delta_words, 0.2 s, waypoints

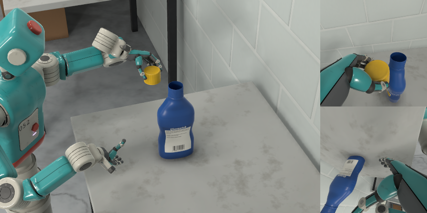R -121 1024 1085, 79 -5 61, -16 95 27, 63, tips 10 -25 69, 14 87 70, 2 88 71, -8 88 68, -20 82 55. L -44 894 1270, 46 72 -53, -77 2 -63, 44, tips 10 -4 82, 14 -58 83, 3 -58 83, -8 -55 80, -18 -54 72. Camera 1930, -1 63 78, 100 2 0

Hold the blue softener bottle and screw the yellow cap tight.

R right 11 down 14 away 21 tipaway 11 cw 4 tipleft 10i500500500m500500500r500500500l500501499 L right 11 up 19 near 6 ccw 13 close 15t500481498i500510499m500506499r500503500l500500500
